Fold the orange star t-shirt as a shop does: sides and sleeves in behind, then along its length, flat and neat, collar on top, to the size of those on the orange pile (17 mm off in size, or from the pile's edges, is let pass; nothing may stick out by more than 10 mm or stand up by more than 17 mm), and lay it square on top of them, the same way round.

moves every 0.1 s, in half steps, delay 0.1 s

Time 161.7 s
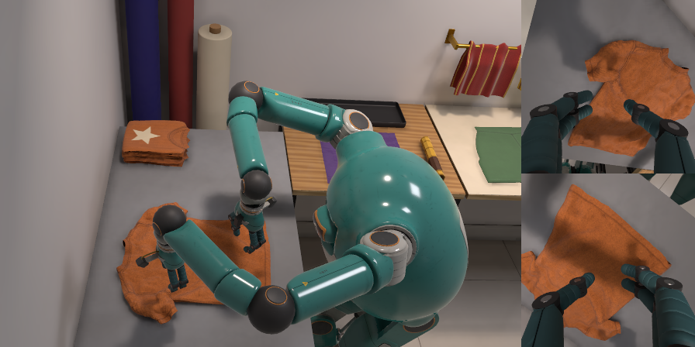C541 R517793513493598519563519425037t500472646i512526646m488526647e512724574 L470793480499598520453482586044t500531645i512470646m488470646e527741418

R526526456503530503500 L472526487505536506500
R526528456505530506500 L472530487505536504500
R527528454505528506500 L471528487505534504500
R529528454503528503500 L471528487505534504500
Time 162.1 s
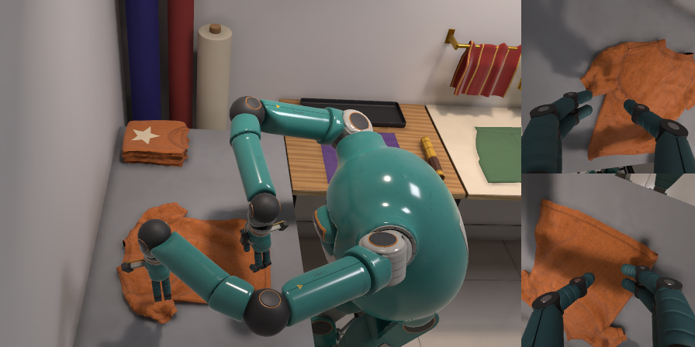C541 R522799503494597524544524414037t500472646i512526646m488526647e513727561 L464799477502597524479477595044t500531645i512470646m488470646e525746420

R528528456503528503500 L472528487505536506500
R526528458505528506500e522514442 L472528487505536506500
R526526456505528506500e526510443 L473528485505536504500
R526526456503530505500 L471526487505536504500
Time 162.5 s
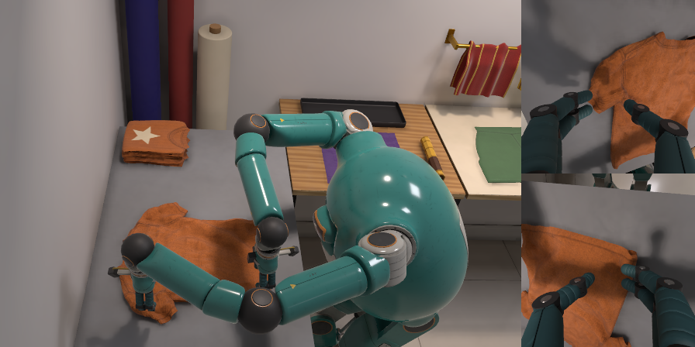C541 R528805493496596528524528407037t500472646i512526646m488526647e517730547 L458805474505596527505472596044t500531645i512470646m488470646e522751425

R526528458503528503500 L474526490505532504500
R516516476501516502500 L483514493503520503500
R507506492 L495506496
R500500500
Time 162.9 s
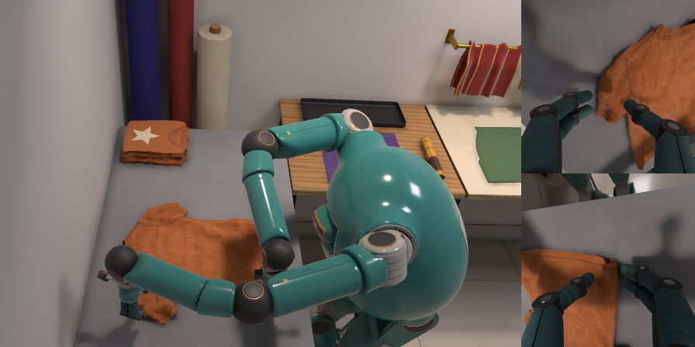C541 R533810485499595531505531405037t500472646i512526646m488526647e522734537 L453810472510595530527469591044t500531645i512470646m488470646e519754431

hold
R498502501 L500502500
R495516503 L499516504
R492532506 L497532510
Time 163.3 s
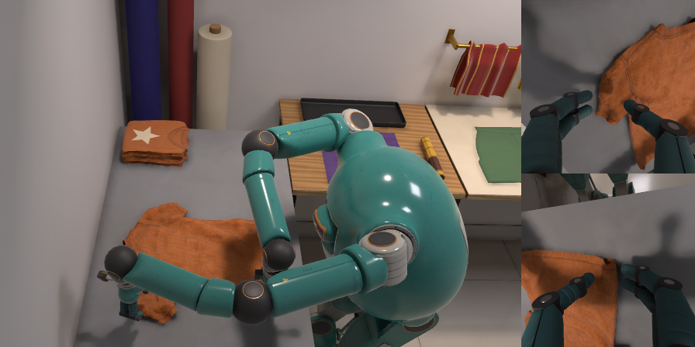C541 R533810485498595531505531405037t500472646i512526646m488526647e522734537 L453810472509595529527469591044t500531645i512470646m488470646e519754432

R491540508 L495540511
R491538508 L495538509
R496528507 L498528506
R498516506 L501518504
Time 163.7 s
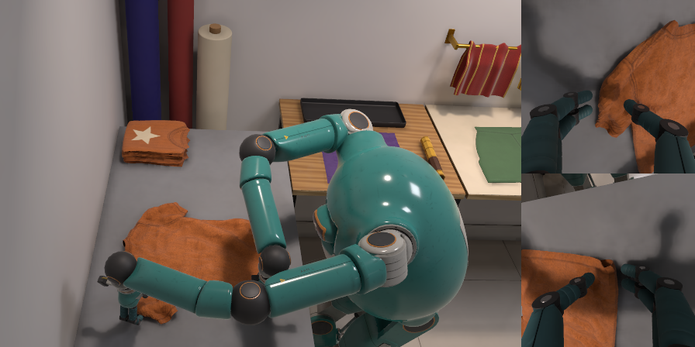C541 R531818486498595531505531405037t500472646i512526646m488526647e521739538 L452818474510595529527469591044t500531645i512470646m488470646e518758434

R501512504 L501512504
R501512504 L501512504
R499508502
hold
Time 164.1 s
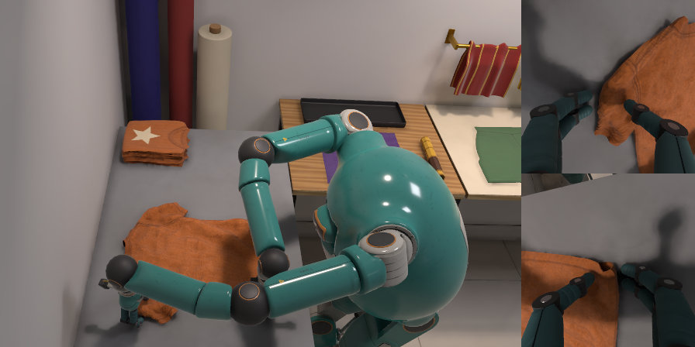C541 R531821487498595531505531405037t500472646i512526646m488526646e520741538 L452822475509595529527469591044t500531645i512470646m488470646e518760435

L500500500
hold
Rt500505500i500497501m500497501 L500500500t500496500i500504500m500503500
R499504502t500506500i500496501m500496501 L500500500m500504500
Ri500496500 L500502500t500496500i500504500m500504500
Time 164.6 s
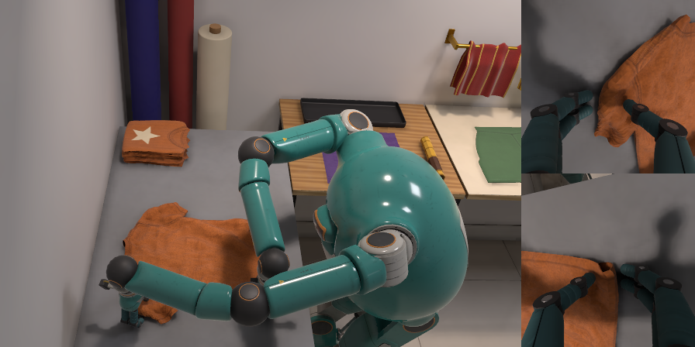C541 R531821487498595530505530405033t500475646i512524647m488524646e520741538 L452822475509595529527469591040t500529645i512472646m488471646e518760435

R499506502t500506500i500495500m500495500 Lt500496500i500504500m500504500
Rt500506500i500495500m500495500 L500502500t500496500i500504500m500504500
R499506502t500506500i500495500m500495500 L500502500t500496500i500504500m500504500
Rt500506499i500496500m500496500 Lt500496500i500504500m500504500
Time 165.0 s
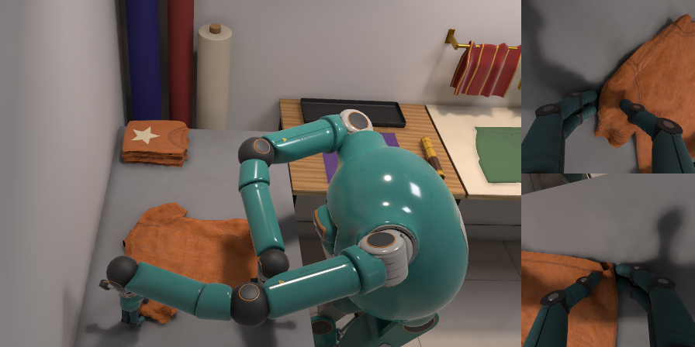C541 R531822487498595530505530405019t500482646i512518646m488518646e520741538 L452822475509595529527469591030t500524645i512477646m488476646e518760435

R499504502t500506500i500496501m500496501 L499502502t500496500i500504500m500504500
R499504502t500505500i500496501m500496501 L499504502t500496500i500504500m500504500
R499506502t500505500i500496500m500496500 Lt500496500i500504500m500504500
Rt500505500i500495500m500495500 L500502500t500496500i500504500m500504500
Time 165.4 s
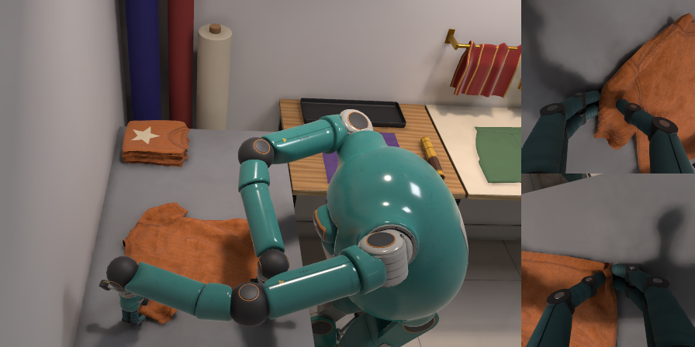C541 R531822487498595530505530405007t500489646i512512647m488512646e520741538 L452823475509595529527469591021t500519645i512481646m488481646e518760435

Rt500505500i500495500m500496500 L500502500t500496500i500504500m500504500
R502506501t500505500m500496501 Lt500496500i500504500m500504500
Rt500506500i500496501m500496501 L498502499t500496500i500504500m500504500
Rt500504499i500496500m500496500 L498504499t500496500i500504500m500504500
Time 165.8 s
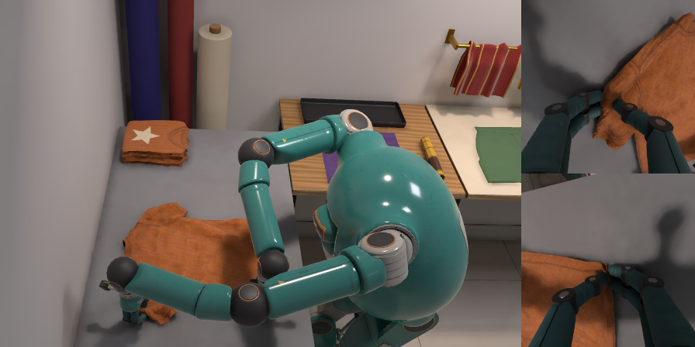C541 R531823487498595530505530405000t500492646i512508646m488507646e520742538 L452823475509595529527469591012t500515645i512486646m488485646e518760435

Rt500502499i500495500m500495500 L500502500t500496500i500504500m500504500
Ri500494499m500494499 Lt500496500i500504500m500504500
Ri500494499 Lt500496500i500504500m500504500
Rt500511495i500494497m500495497 Lt500496500i500504500m500504500
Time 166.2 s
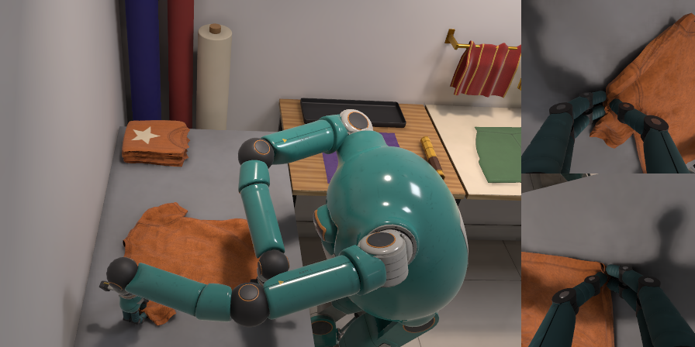C541 R531823487498595530505530405000t500490647i512505647m488504647e520742538 L452824475509595529527469591003t500510645i512490646m488490646e518761435

Rt500524488i500486493m500486493 Lt500496500i500504500m500504500
R499504502t500533479i500478487m500478487 Lt500495500i500505500m500505500
Rt500535477i500476486m500476486 L500500500t500495500i500505500m500505500
Rt500533477 Lt500494500i500506500m500506500
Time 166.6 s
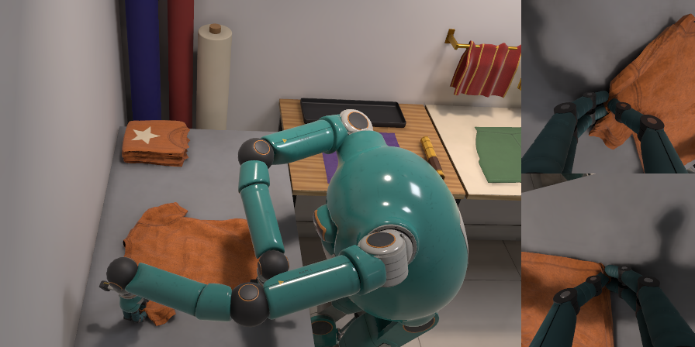C541 R531823488498595531505531405000t500494646i512504646m488503646e520742538 L452824475509595529527469591000t500507646i512493647m488493647e518761435

Lt500499499i500507499m500507499
Lt500485492i500512494m500512494
Ri500480488 Lt500472484i500521489m500521489
Lt500464476i500527483m500527483
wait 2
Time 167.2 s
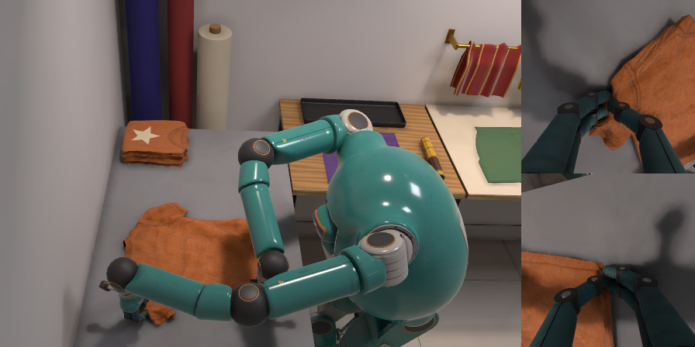C541 R531823488498595531505531405000t500495646i512501645m488503646e520742538 L452823475509595529527469591000t500506646i512496647m488496647e518761435

Lm500526485
R502498501e500494500 L500496500
R501488502496500499500e495486509 L499482502498496501500
R499480504492500500500e490482518 L500468506495492503500
R500474508490500499500e488478526 L500462513493492502500
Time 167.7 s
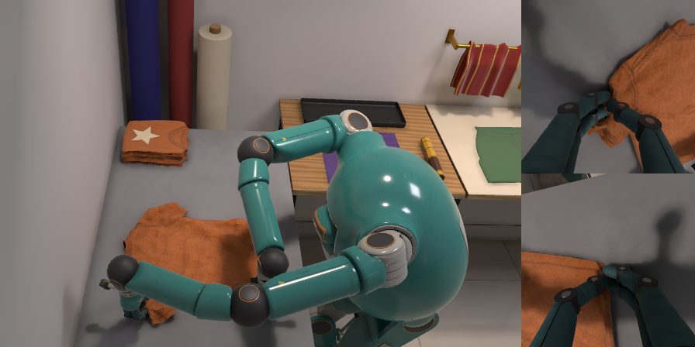C541 R531821488499596529506529404000t500495646i512501645m488503646e520741539 L452821475508596528525471592000t500505646i512496647m488496647e518760434

R500476513490500499500e487478529 L499464516493490502500
R498478514490500499500 L497466522493488502500
R499480516488500498500 L498470527493488502500
R498478520485502500500 L498468533493488502500
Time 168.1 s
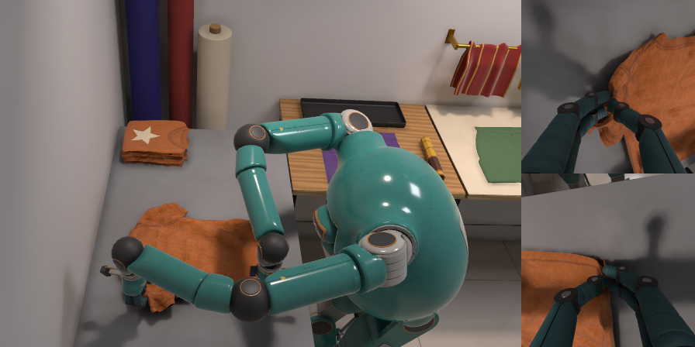C541 R531816490499598521506521402000t500495646i512501645m488503646e517736546 L452813479504597524518476595000t500505646i512496647m488496647e518755434

R499480525485502500500 L500472535491486501500
R498484527486500498500 L498474539491486501500
R498486527486500498500 L498478541491484501500
R498486529486500498500 L497480543491484503500
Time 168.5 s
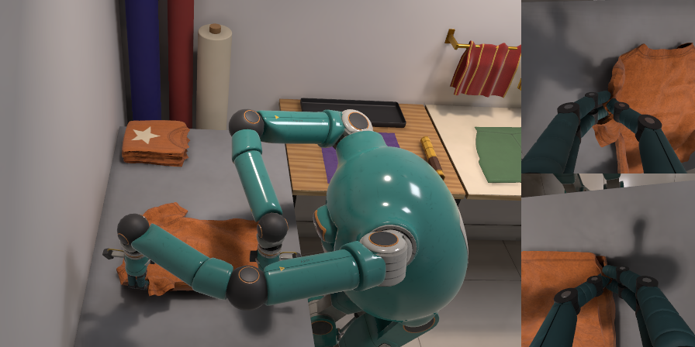C541 R530812496500599510505510401000t500495646i512501645m488503646e513733557 L452807487501598518509482598000t500505646i512496647m488496647e516751438

R499488531484500499500 L497484545489484503500
R498492533484500499500 L495488549489484503500
R498494533484500499500e493490563 L495490549491482503500
R498496533484500499500e495494563 L498496547491482503500
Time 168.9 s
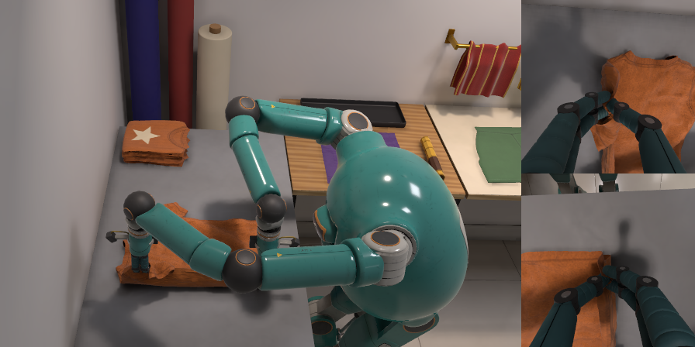C541 R530810502500600498505498400000t500495646i512500645m488503646e510731570 L451804497497600509496491599000t500505646i512496647m488496647e514747447

R498498533484500499500 L498500547489484503500
R498502533484500497500 L496504547489484503500
R497504530486500498500 L496506547491484503500
R498508529485500500500 L497512545491484503500
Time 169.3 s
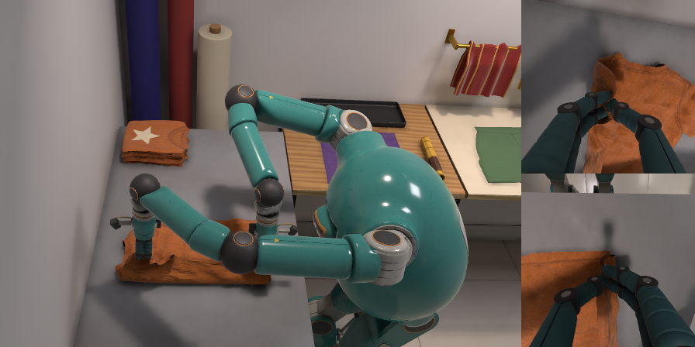C541 R530810509501599485505485401000t500495646i512500645m488503646e509731584 L450804507494600501484498599000t500505646i512496647m488496647e512746458

R498510527485500500500 L496514541491486503500
R498512527486500498500 L497516537491486501500
R497514522486500498500 L498522533491486501500
R499516518487500500500 L498526529493486504500
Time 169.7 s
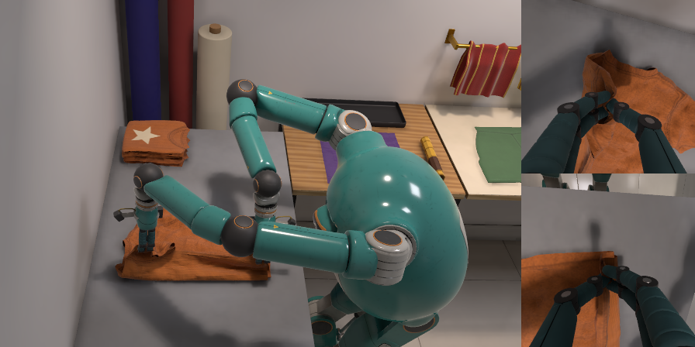C541 R530812515502597475505475403000t500495646i512500645m488503646e510735597 L450807516493600493472505596000t500505646i512496647m488497647e512747472

R501518517487500500500 L498528527493488504500
R500518515490500499500 L498530520493490502500
R498520512490500499500 L499532516494490500500
R500522506492500500500e505516518 L499534510496492501500
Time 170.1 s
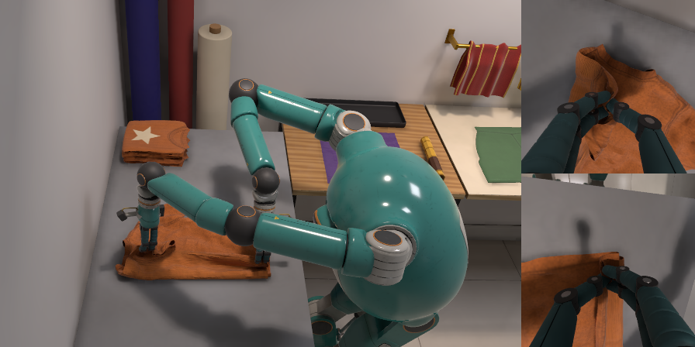C541 R529816518502594466505466406000t500495646i512500645m488503646e512740606 L449814521492599487464510593000t500505646i512496647m488497647e514751483

R501518504494500500500 L500530506495494503500
L499516502
hold
R500500500
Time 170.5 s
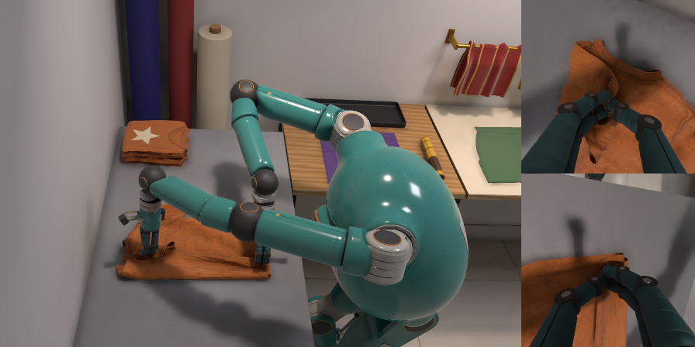C541 R529819519502593463505463407000t500495646i512500645m488503646e513742609 L450819522492598484460512591000t500505646i512496647m488497647e516754490

hold
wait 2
R501492498 L499492498501500498500
R501484498 L499484498501502498500
R501482496 L501482498
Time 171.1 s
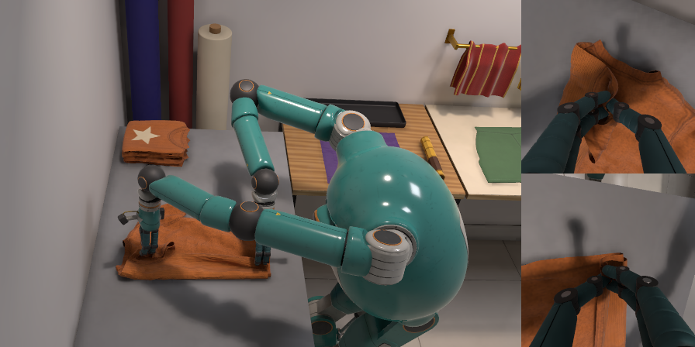C541 R529818518502593463505463407000t500495646i512500645m488503646e513742609 L449817522493598484461512591000t500505646i512496647m488497647e517754491

R502486494 L501486496502504499500
R500490494 L499490496502504499500
R500496492 L500496494501504498500
R500502492 L500502494501504498500
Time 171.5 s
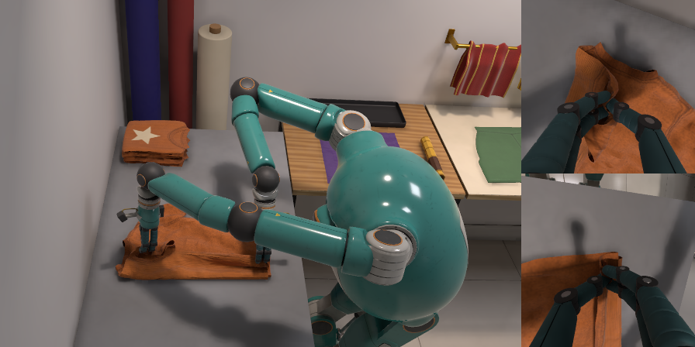C541 R529815517502593463505463407000t500495646i512500645m488503646e513740609 L449814521493599485464511592000t500505646i512496647m488497647e516752488

R500506492 L500508494501504498500
R502510494 L499512496502504499500
R502516494 L499516496502504499500
R501518496 L499518498501504498500
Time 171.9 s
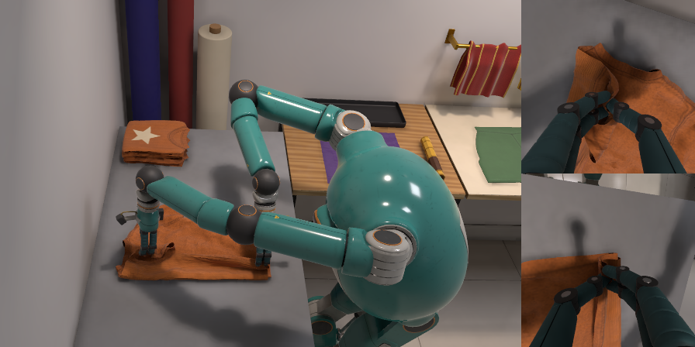C541 R530817516502593463505463407000t500495646i512500645m488503646e512741607 L449816520494599487467510594000t500505646i512496647m488497647e515753486

R501518498 L499518498
R501512498 L500512500500502500500
hold
hold
